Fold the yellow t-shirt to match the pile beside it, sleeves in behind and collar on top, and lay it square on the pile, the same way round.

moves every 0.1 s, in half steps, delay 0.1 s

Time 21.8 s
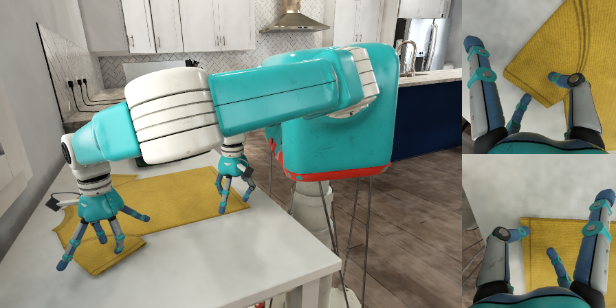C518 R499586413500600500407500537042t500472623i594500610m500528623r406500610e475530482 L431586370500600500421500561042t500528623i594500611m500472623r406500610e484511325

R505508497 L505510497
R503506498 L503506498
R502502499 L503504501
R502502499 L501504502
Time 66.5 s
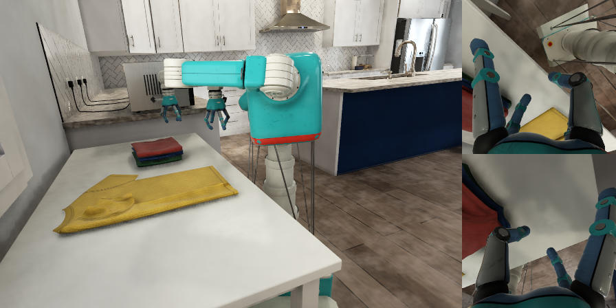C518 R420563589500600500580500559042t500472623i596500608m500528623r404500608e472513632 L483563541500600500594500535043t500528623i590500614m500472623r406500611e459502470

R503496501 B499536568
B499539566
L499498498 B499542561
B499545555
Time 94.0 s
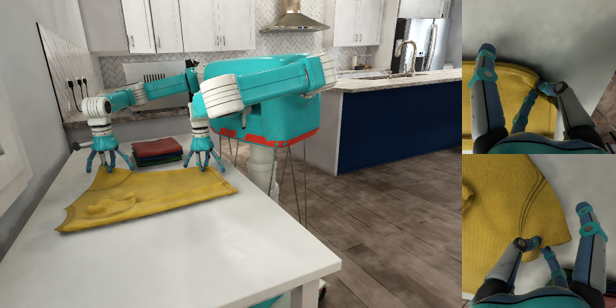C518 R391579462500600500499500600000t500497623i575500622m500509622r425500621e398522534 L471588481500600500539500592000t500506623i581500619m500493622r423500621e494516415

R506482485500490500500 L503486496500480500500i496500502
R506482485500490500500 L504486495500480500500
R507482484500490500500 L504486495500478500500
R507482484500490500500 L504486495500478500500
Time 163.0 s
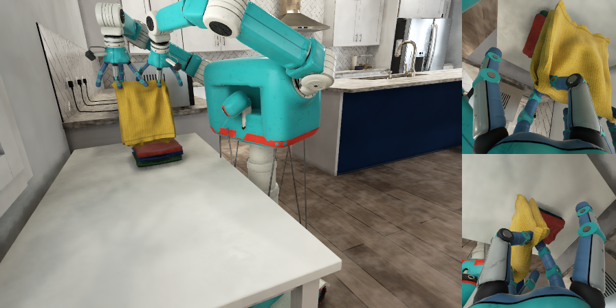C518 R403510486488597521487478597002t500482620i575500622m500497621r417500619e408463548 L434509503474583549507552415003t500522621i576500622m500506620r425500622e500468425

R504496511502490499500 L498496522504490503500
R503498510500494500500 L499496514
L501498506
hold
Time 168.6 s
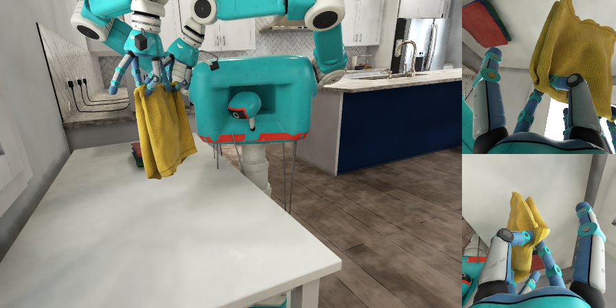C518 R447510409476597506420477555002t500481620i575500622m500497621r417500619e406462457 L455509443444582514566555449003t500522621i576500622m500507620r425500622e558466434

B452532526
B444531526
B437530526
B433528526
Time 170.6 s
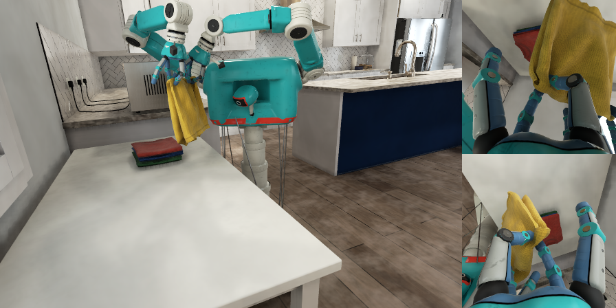C518 R447510487476597507424477561002t500481620i575500622m500497621r417500619e409462536 L457509520445582518563554444003t500522621i576500622m500507620r425500622e559466503

R499496503 B497514436
B497512428
L499498503500502500500 B498510424
B499507423
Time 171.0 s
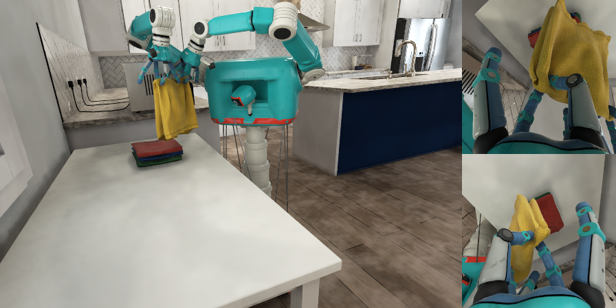C518 R433510502478597511435477573002t500481620i575500622m500497621r417500619e404462561 L449509533449582527552554434003t500522621i576500622m500507620r425500622e544466498

B499504421
R501498502500502500500 B500502420
L499498503 B500499422
B501496425
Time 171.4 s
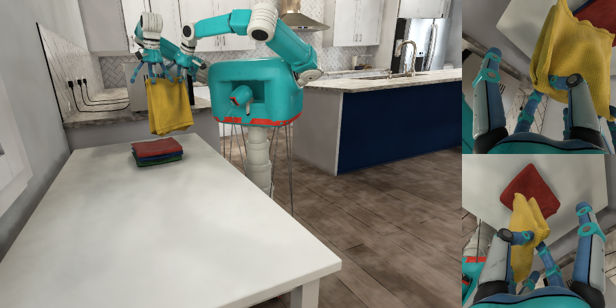C518 R418510529482597517457477587002t500481620i575500622m500497621r417500619e405462589 L442509554458582540533554423003t500522621i576500622m500507620r425500622e527466496

R500496500 B502493429
B502491434
B501489441
B501487450
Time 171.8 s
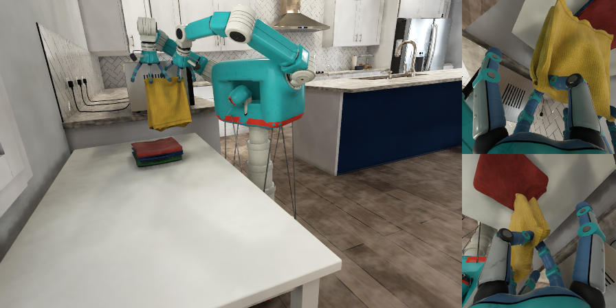C518 R410510552486597520476477594002t500481620i575500622m500497621r417500619e410462614 L438509572467582548516554418003t500522621i576500622m500507620r425500622e509466497

R502498499 B501485458
B500483469
R499498498 B498482481
R503496498 B497480489
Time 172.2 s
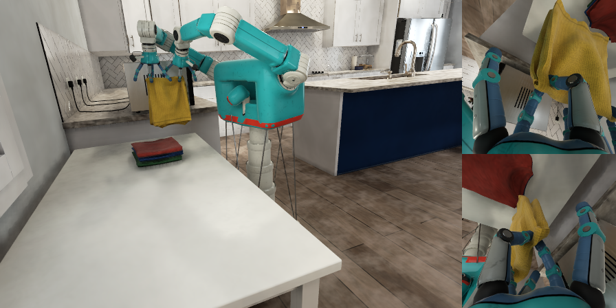C518 R407510568489597522490477597002t500481620i575500622m500497621r417500619e416462629 L438509583474582552504554416003t500522621i576500622m500507620r425500622e498466499

B498480492
L501496502 B507479497
B522479502
B535480515
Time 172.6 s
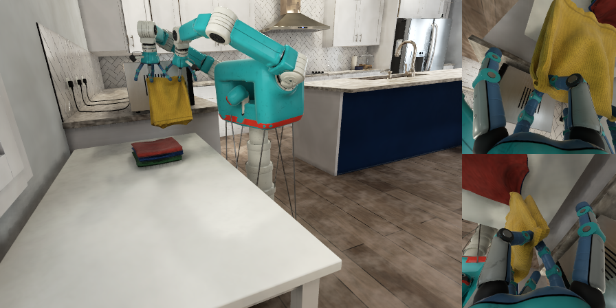C518 R406509572489597522494477597002t500481620i575500622m500497621r417500619e416462632 L438509586476582553500554416003t500522621i576500622m500507620r425500622e492466499

R490504490502498499500 B542482520
B543482521
R506494503 B536483522
B523483523
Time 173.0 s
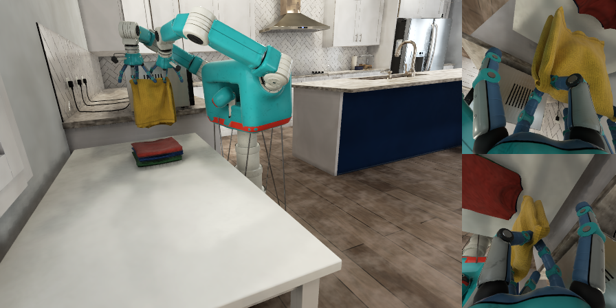C518 R388510562490597523495476597002t500481620i575500622m500497621r417500619e401462623 L420509576478582553499555416003t500522621i576500622m500507620r425500622e475466489

L508496502
hold
hold
hold
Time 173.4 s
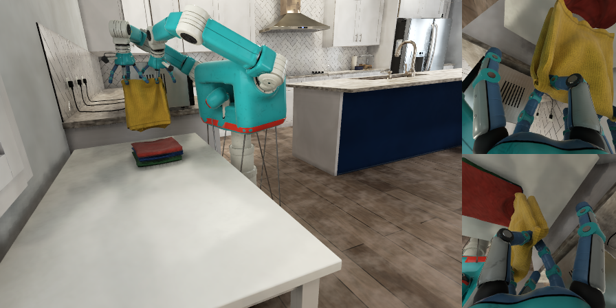C518 R384510554489597522491477597002t500481620i575500622m500497621r417500619e394462616 L415509570475582552502554416003t500522621i576500622m500507620r425500622e473466485

L499498503
hold
hold
hold
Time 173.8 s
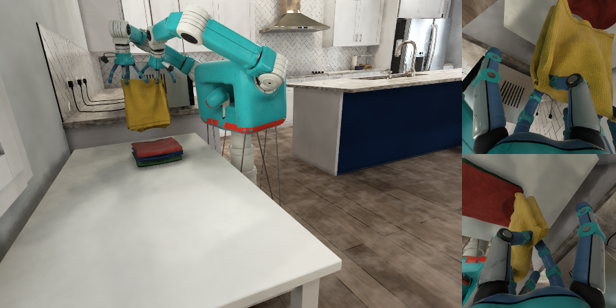C518 R384510554489597522491477597002t500481620i575500622m500497621r417500619e393462615 L415509569475582552503555416003t500522621i576500622m500507620r425500622e473466484

hold
hold
B500500500
hold
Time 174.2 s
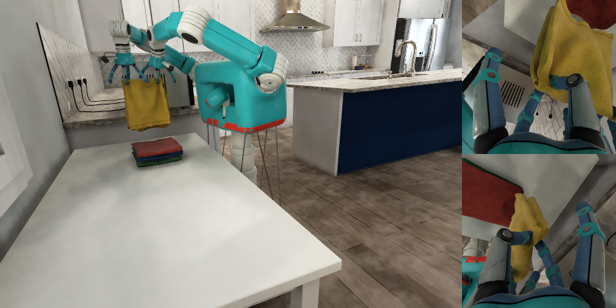C518 R384510554489597522491477597002t500481620i575500622m500497621r417500619e393462615 L415509570475582552503554416003t500522621i576500622m500507620r425500622e473466484

hold
R505496504
L506496506
L501498502
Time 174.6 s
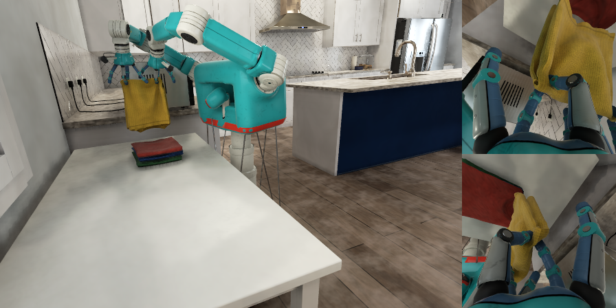C518 R384510554489597522490477597002t500481620i575500622m500497621r417500619e393462615 L415509569475582552503554416003t500522621i576500622m500507620r425500622e473466484

hold
hold
hold
hold
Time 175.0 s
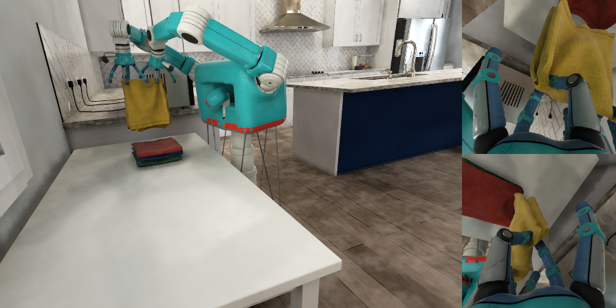C518 R384510554489597522490477597002t500481620i575500622m500497621r417500619e393462615 L415509570475582552503554416003t500522621i576500622m500507620r425500622e473466485

hold
hold
hold
hold
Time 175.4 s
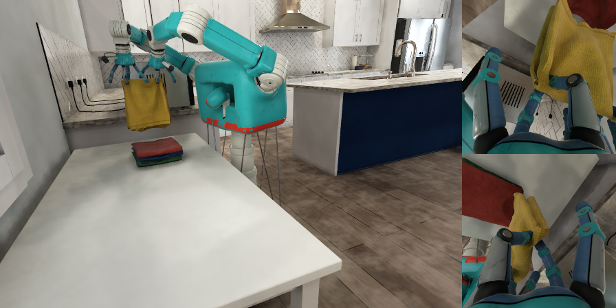C518 R384510554489597522491477597002t500481620i575500622m500497621r417500619e393462616 L415509570475582552503554416003t500522621i576500622m500507620r425500622e473466485

hold
hold
hold
hold
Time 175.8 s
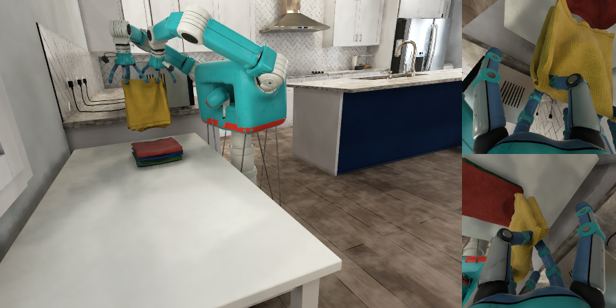C518 R384510554489597522491477597002t500481620i575500622m500497621r417500619e393462616 L415509570475582552503554416003t500522621i576500622m500507620r425500622e473466485

hold
hold
hold
hold
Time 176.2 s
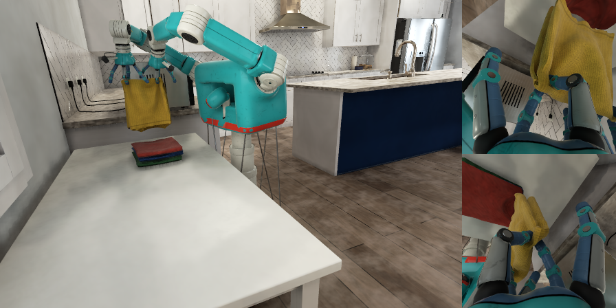C518 R384510554489597522491477597002t500481620i575500622m500497621r417500619e393462616 L415509570475582552503554416003t500522621i576500622m500507620r425500622e473466485

hold
hold
hold
hold
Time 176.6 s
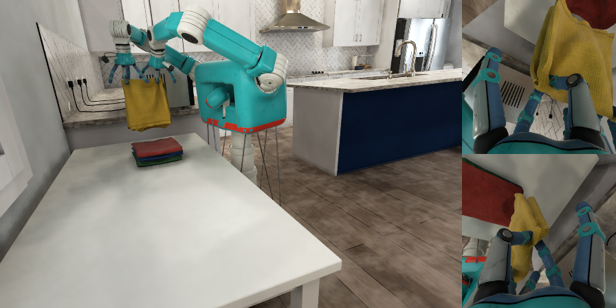C518 R384510554489597522491477597002t500481620i575500622m500497621r417500619e393462616 L415509570475582552503554416003t500522621i576500622m500507620r425500622e473466485

R499500503 L499500503501500502500
R495504507 L497504506504500503500
R494506510500502500500 L495506507505502502500
R494506510 L495506507505502502500
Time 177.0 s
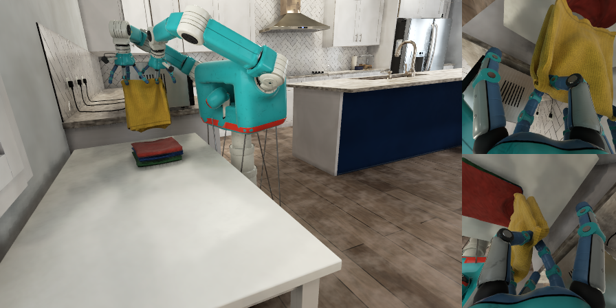C518 R383511555489597522491477597002t500481620i575500622m500497621r417500619e393462616 L415510570474581553502556417003t500522621i576500622m500507620r425500622e473466485

R494508510501502502500 L495508507505502504500
R494508510 L495508507505500504500
R495508507 L495508507505500502500
R495510507 L497510506505502502500
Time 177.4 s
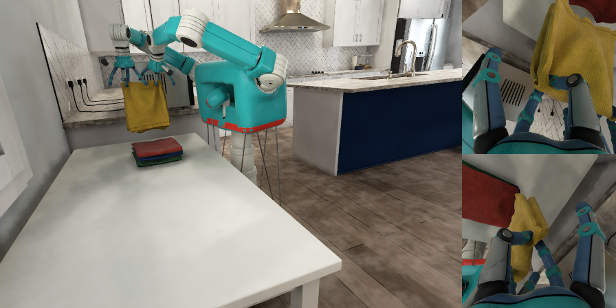C518 R381513557489597523492476597002t500481620i575500622m500497621r417500619e393463618 L413512572473578557500559419003t500522621i576500622m500506620r425500622e472469484

R495510507502502499500 L497510504504502503500
R497510506 L497510504504500503500
R500510504 L500512504
R501512502501500502500 L501512502501500502500
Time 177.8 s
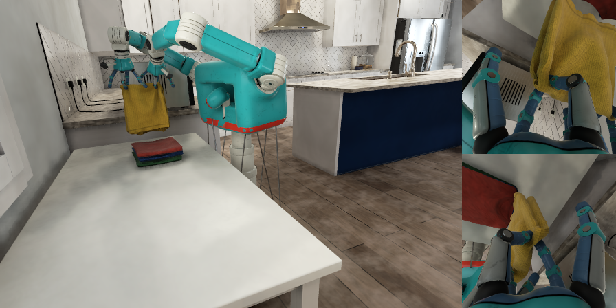C518 R380516558489597524493475597002t500481620i575500622m500497621r417500619e392465619 L412514573473576559499561421003t500522621i576500622m500506620r425500622e471471483

R500512500 L500512500
R502514499 L501514497
R504514495 L505514497
R505514493 L506514494
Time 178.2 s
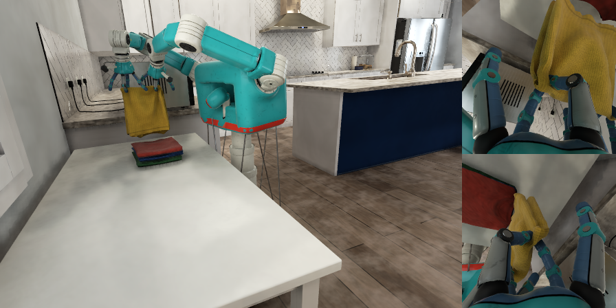C518 R380519558489596524493475597002t500481620i575500622m500497621r417500619e391466619 L412518573472575560499562421003t500522621i576500622m500506620r425500622e470473483

R505512493501500502500 L505514493
R505512493 L504512491
R508510489 L508510489
R508508486503500501500 L508510486
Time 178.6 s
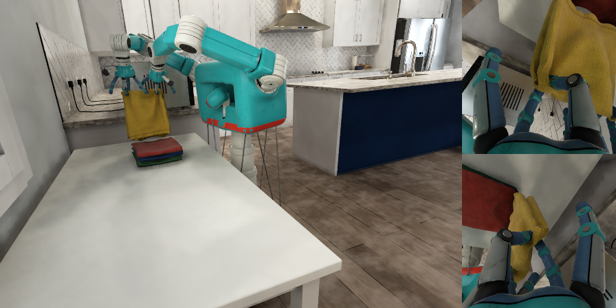C518 R381523557488596525493474596002t500481620i575500622m500497621r417500619e390467617 L413521571472575560499562421003t500522621i576500622m500506620r425500622e470474481

R508508482 L509508483497500499500
R509508479 L510508481496500497500
R510506481501502502500 L510508481495500498500
R512506480 L510510481
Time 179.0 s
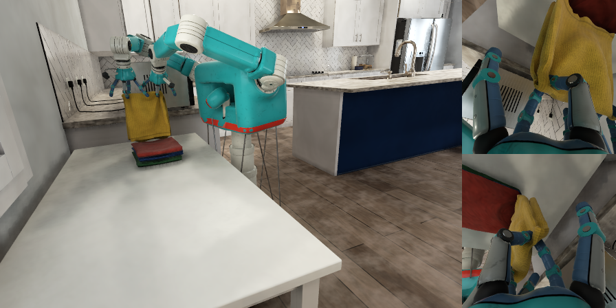C518 R382525553488596526493473596002t500481620i575500622m500497621r417500619e390468612 L414524567473576559499561421003t500522621i576500622m500506620r425500622e471474478

R510508481 L510508481496500497500
R510508481503500501500 L510508481496500497500
R510508481 L511508482495502498500
R512508480 L511508482
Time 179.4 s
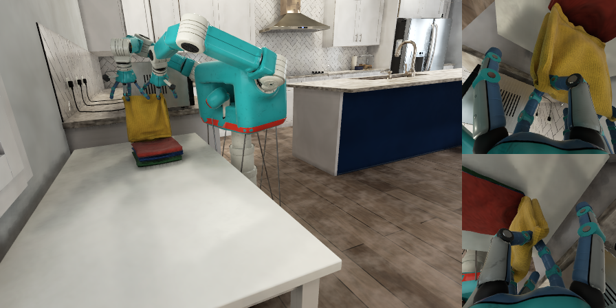C518 R384527548487595527494472596002t500481620i575500622m500497621r417500619e390468607 L416526563474578556500558419003t500522621i576500622m500506620r425500622e473473475

R510508481e503498477 L511508482496500497500
R511508482 L510510481
R511508482501500502500 L511510482496500497500
R511510482 L511510482495500498500
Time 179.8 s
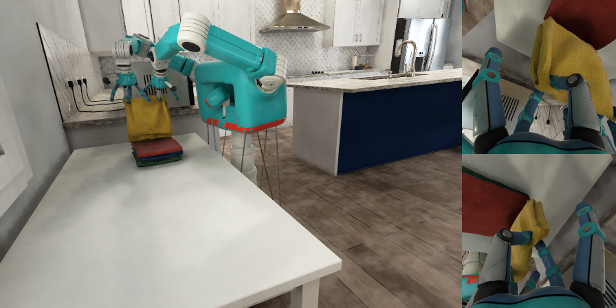C518 R386530544487595528494471596002t500481620i575500622m500497621r417500619e391468602 L418529559475580554501556417003t500522621i576500622m500507620r425500622e474473472

R508510482 L509508483
R509508483 L509508483497500499500
R509508483501500502500 L511510482497500499500
R511508482 L509510483497500499500
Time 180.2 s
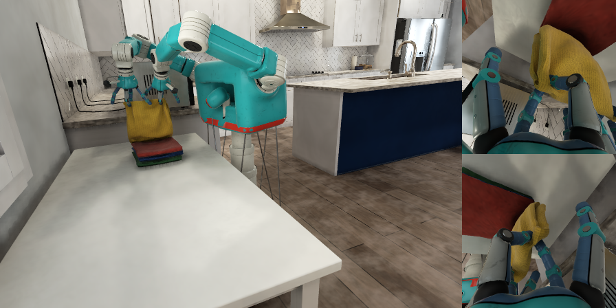C518 R388533540487595528494471595002t500481620i575500622m500497621r417500619e391470597 L420531555476582552501554416003t500522621i576500622m500507620r425500622e475473470

R509508483 L510510485496500497500
R510508485 L510510485
R508508486502500499500 L508508486497500499500
R509508483 L508508486497500499500
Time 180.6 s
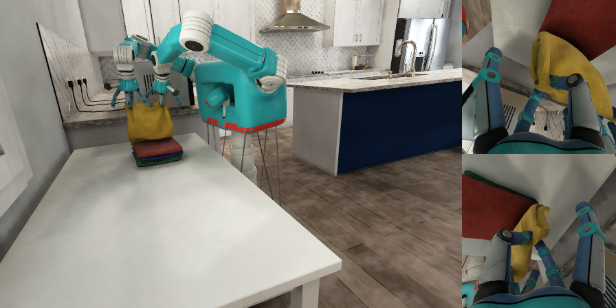C518 R390535536486595529494470595002t500481620i575500622m500497621r417500619e391471593 L422534551477583550502552415003t500522621i576500622m500507620r425500622e476473467

R508508486 L508508486497500499500
R508508489 L509508488497500499500
R508506489 L508506489497502499500
R507506487501500502500 L508506489497502499500
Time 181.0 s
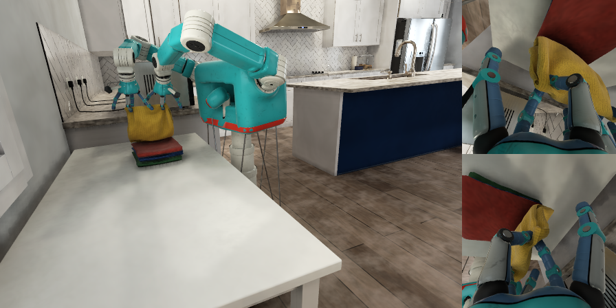C518 R391537533487594530493469595002t500481620i575500622m500497621r417500619e392472589 L423536548477584549503551414003t500522621i576500622m500507620r425500622e477473465

R507506487 L506506490497500499500
R506506490 L506506490
R507504492 L507506492497500499500
R508504493 L506504494
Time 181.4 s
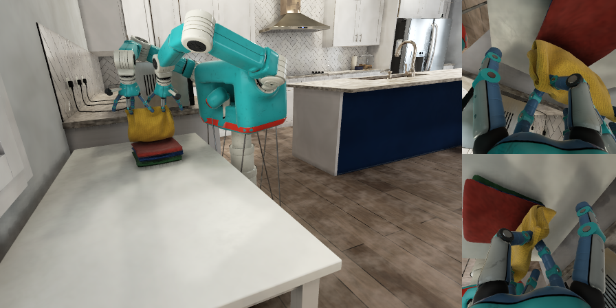C518 R393539530486594530494469595002t500481620i575500622m500497621r417500619e393474585 L424539545478585548502549413003t500522621i576500622m500507620r425500622e478474464

L505500497
R502498499
hold
hold
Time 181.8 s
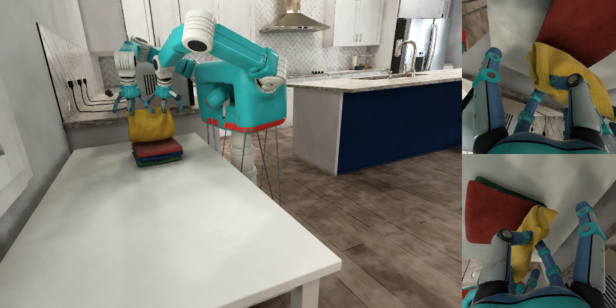C518 R393540529486594530494469595002t500481620i575500622m500497621r417500619e393474584 L425539544479586547503548413003t500522621i576500622m500507620r425500622e478474463

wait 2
R503500498 L503502496
R505502493 L505504493
R506506490 L508506489497500499500
R508506489501500502500 L507508487
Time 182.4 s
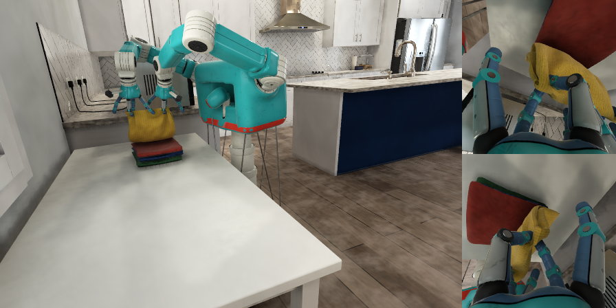C518 R394541528486594530494469595002t500481620i575500622m500497621r417500619e393475583 L425540543479586547503548412003t500522621i576500622m500507620r425500622e479474462

R508508489 L508508489
R508508486 L509510488
R507510484 L508510486497500499500
R507510484501502502500 L507510484
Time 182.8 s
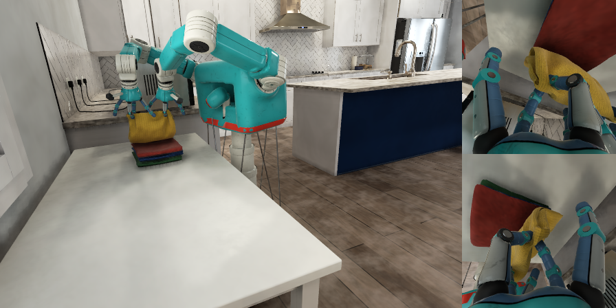C518 R395544525485594531494468595002t500481620i575500622m500497621r417500619e394476580 L427543540479586546503547412003t500522621i576500622m500507620r425500622e480474461

R508512486 L508512486497500499500
R510512485 L510514485497500499500
R509512483 L510514485497500499500
R509514483503500501500 L509514483497500499500
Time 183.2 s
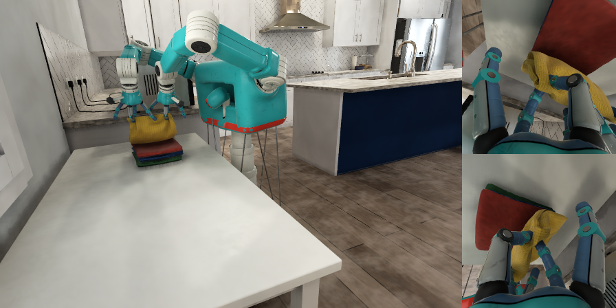C518 R397547521485594531495468594002t500481620i575500622m500497621r417500619e396478576 L428546537480588544503545411003t500522621i576500622m500507620r425500622e481475459

R509514483 L509514483497500499500
R509514483 L509516483497500499500
R509516483 L509516483497500499500
R509516483 L509516483496500497500
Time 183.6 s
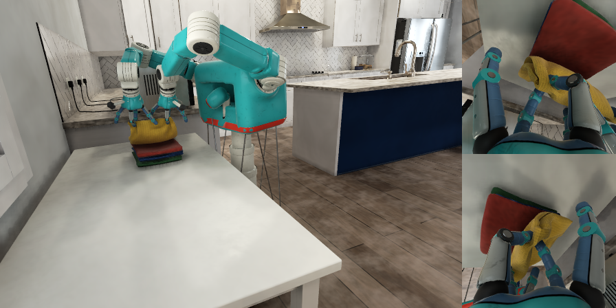C518 R399551518485593533495466594002t500481620i575500622m500497621r417500619e398481571 L430550533480588542504544410003t500523621i576500622m500507620r425500622e482476457

R509516483501500502500 L510516485
R509516483 L510518485497500499500
R509518483503500501500 L510518485496500500500
R509518483 L509518483
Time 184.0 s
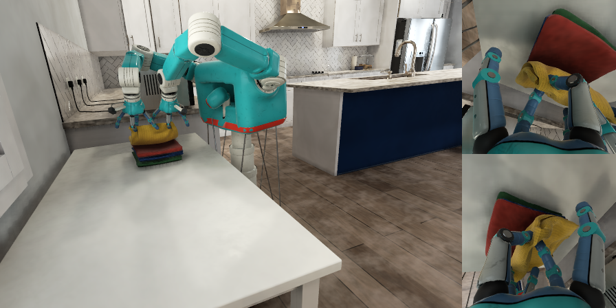C518 R400554514484593533495466594002t500482620i575500622m500497621r417500619e400484567 L432554530481589541504542410002t500523621i576500622m500507620r425500622e483477455

R508518486501500502500 L507518484496500497500
R508516486501500502500 L508518486m500531463
R508516486 L509518488497500499500t500472482
R508516486 L509518488497500499500
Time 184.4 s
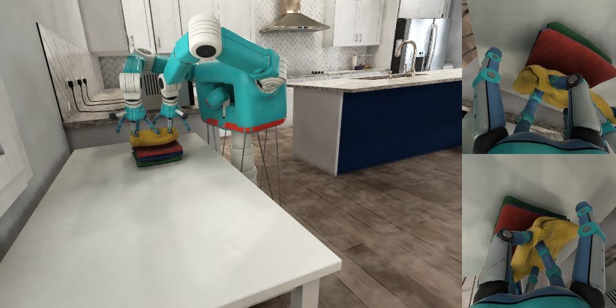C518 R402559511484592535495464593002t500482620i575500622m500497621r417500619e402488562 L433559526482590539505540409002t500523621i576500622m500507619r425500622e483478454

R508516486 L508516489497500499500
R507516487501500502500 L508516489497500499500
R506516490 L506516490497500499500
R507516492 L506516490
